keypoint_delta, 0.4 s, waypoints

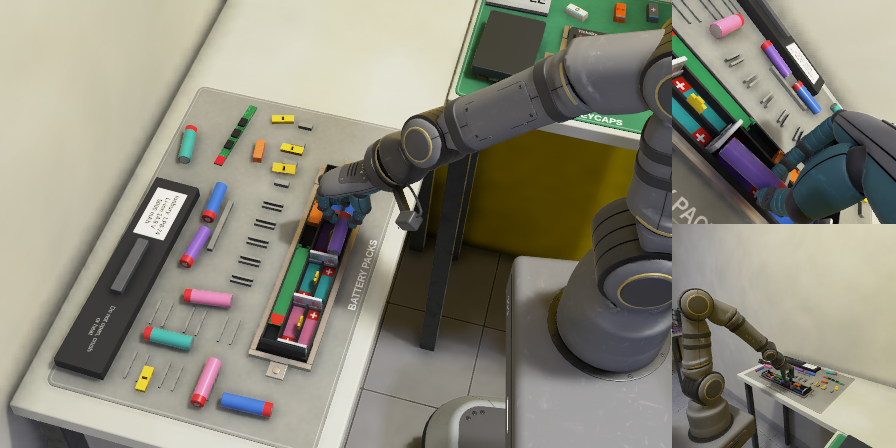R 23 1014 781, 2 100 6, -96 0 27, 4, tips 13 27 104, 13 51 106, 6 38 53. Base. Camera 1049, 1 80 61, 100 -1 0

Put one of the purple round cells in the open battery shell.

R500510499496500499504500497t501514495i502487495m500500500 B500500500
